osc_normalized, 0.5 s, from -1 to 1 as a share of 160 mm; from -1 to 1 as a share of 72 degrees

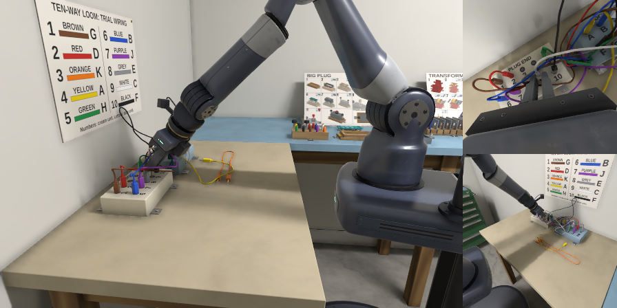R 633 172 85, 64 -2 -77, -3 -100 0, 11. Base. Camera 193 771 349, 33 -89 -32, -94 -35 -1

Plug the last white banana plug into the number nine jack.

[-0.003, -0.001, -0.063, 0.000, 0.000, 0.000, 1.00, 0.000, 0.000, 0.000]
